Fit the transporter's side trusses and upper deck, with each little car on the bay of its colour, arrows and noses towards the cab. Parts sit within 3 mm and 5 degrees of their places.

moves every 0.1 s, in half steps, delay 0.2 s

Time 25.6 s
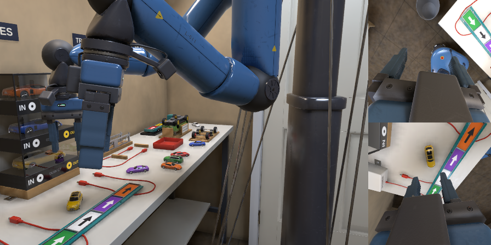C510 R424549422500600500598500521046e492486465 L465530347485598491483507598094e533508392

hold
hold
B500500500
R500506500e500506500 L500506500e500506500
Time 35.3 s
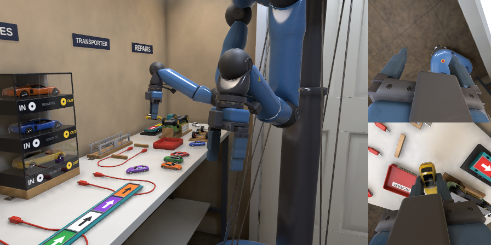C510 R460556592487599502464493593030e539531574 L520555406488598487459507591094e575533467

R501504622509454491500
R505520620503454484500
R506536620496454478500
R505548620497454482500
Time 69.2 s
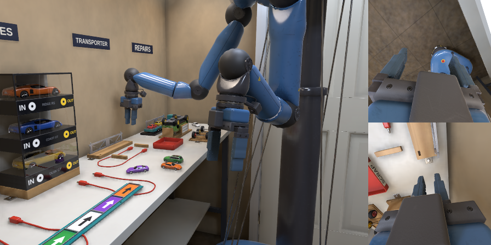C510 R429565582492600504407491536022e512521573 L520555406488598487459507591094e575533467

R439510400
R444510414
R460508439
R475504464
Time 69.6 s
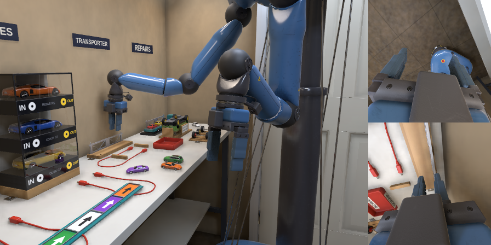C510 R418567561492600504407491536022e503515567 L520555406488598487459507591094e575533467

R489500487
hold
R500500502
hold
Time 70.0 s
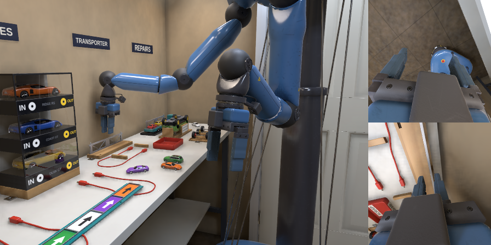C510 R413568554492600504407491536022e497510562 L520555406488598487459507591094e575533467

R500502500
R498514500
R498528502500500498500
R498532502
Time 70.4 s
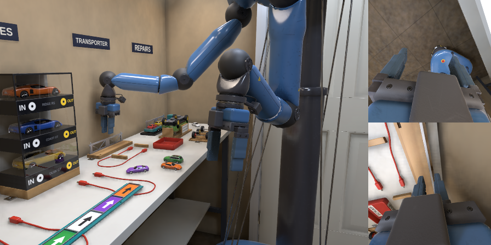C510 R413569554492600503407491536022e497510562 L520555406488598487459507591094e575533467

R496530502
R498524500
R500514500
hold
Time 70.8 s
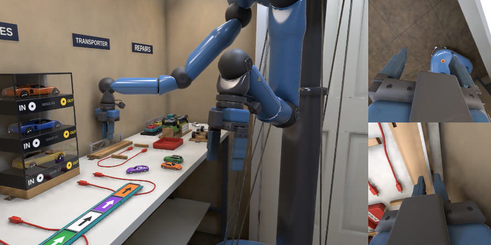C510 R412575555493600503407492536022e496508562 L520555406488598487459507591094e575533467

hold
R500500500500500500478
hold
hold
hold
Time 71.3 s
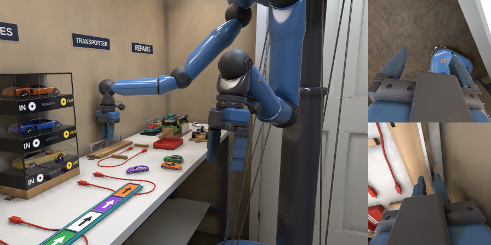C510 R412576555493600503407492536022e495508562 L520555406488598487459507591094e575533467

hold
hold
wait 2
R502482500
R506462502
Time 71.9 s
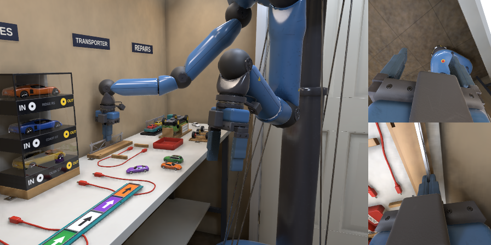C510 R412576555493600503407492536004e495508562 L520555406488598487459507591094e575533467

R515436511
R528420526
R548434553500500498500
R566462578
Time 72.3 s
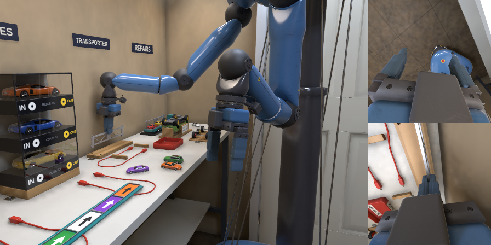C510 R415564557492600503407491536004e499512564 L520555406488598487459507591094e575533467

R575484597498500496500
R578496607
R576500611500500496500
R572500613500500496500
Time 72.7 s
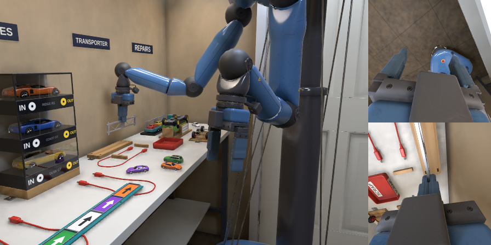C510 R428558574493600502407493536004e508519570 L520555406488598487459507591094e575533467

R568500615500500496500
R566502616500500494500
R562502616
R559500618
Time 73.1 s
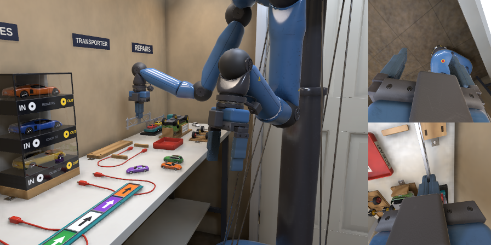C510 R444558599496600501407495536004e519524578 L520555406488598487459507591094e575533467

R555500620500500498500
R553500621500500496500
R549502621500500496500
R545506621500500496500
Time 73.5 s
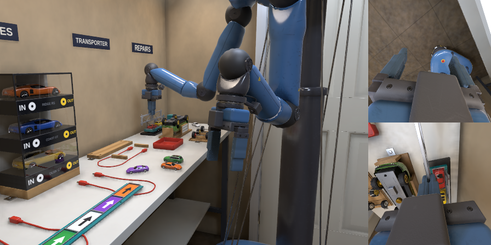C510 R458559628498600500407498536004e525525589 L520555406488598487459507591094e575533467

R538520608
R528530590502500498500
R516534559
R508534530
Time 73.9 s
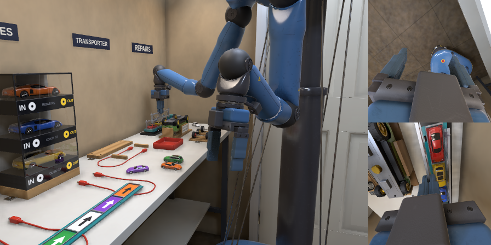C510 R465562649500600499407500536004e524522598 L520554406488598487459507591094e575533467

R503524512
R500514502
hold
R500502498
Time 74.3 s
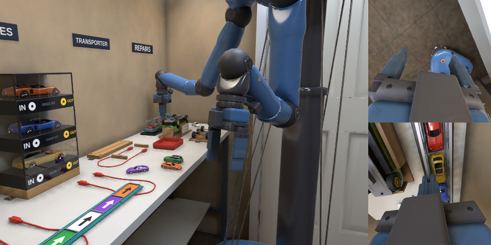C510 R467568655501600500407501536004e525521601 L520555406488598487459507591094e575533467

R500500500
hold
R500500500
R500502500
R500506500
R500508500
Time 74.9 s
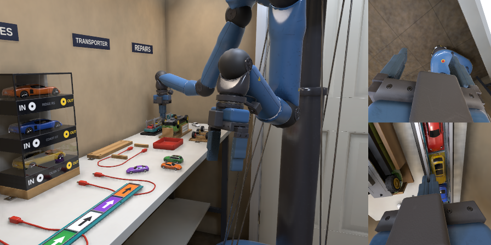C510 R467569655501600500407501536004e525521601 L520555406488598487459507591094e575533467

R500510500
R500510500
R500510500
R502512500
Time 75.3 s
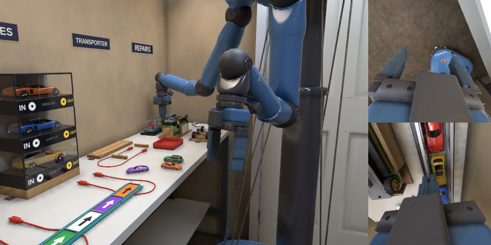C510 R467570655501600500407501536004e525521601 L520555406488598487459507591094e575533467

R500508500
hold
R500502500
hold
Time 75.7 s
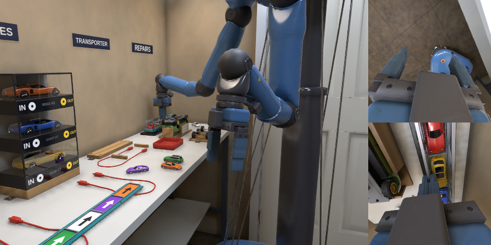C510 R467573655501600500407501536004e525521601 L520555406488598487459507591094e575533467

hold
R500502500500500500510
hold
hold
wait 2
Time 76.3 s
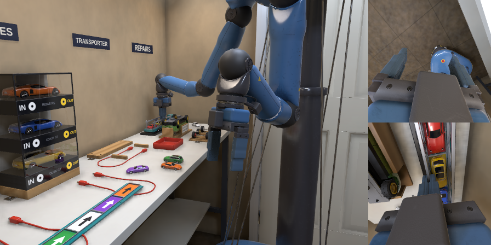C510 R467573655500600500407500536014e525521601 L520555406488598487459507591094e575533467

R502498500
hold
hold
hold
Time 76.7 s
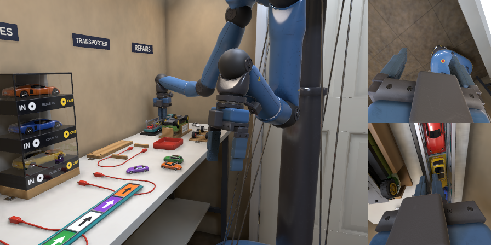C510 R467573655500600500407500536014e525521601 L520555406488598487459507591094e575533467

hold
hold
hold
hold
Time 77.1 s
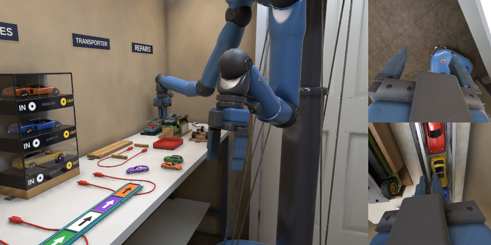C510 R467573655500600500407500536014e525521601 L520555406488598487459507591094e575533467

hold
hold
R500484500
R500464498
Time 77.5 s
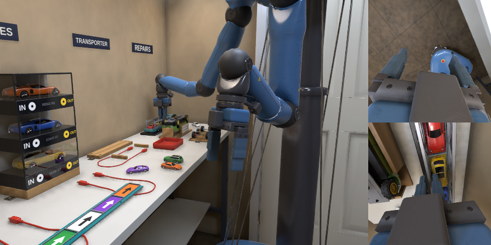C510 R467573655500600500407500536014e525521601 L520555406488598487459507591094e575533467

R497440488
R494426474
R488436447502502504500
R484458419507506510540
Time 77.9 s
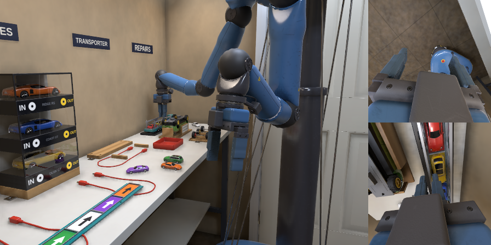C510 R467563654500600500407500536014e524521600 L520554406488598487459507591094e575533467

R481480397507508512540
R478494383503508510540
R477500379501510508540
R477502379498512506540
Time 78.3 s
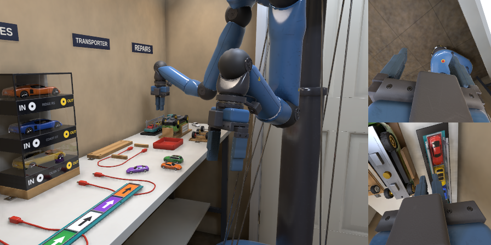C510 R463555635494600505409492540025e529527588 L520555406488598487459507591094e575533467

R477502379496514506531
R477502377494514506500
R477504375492516505500
R477506377492518501500
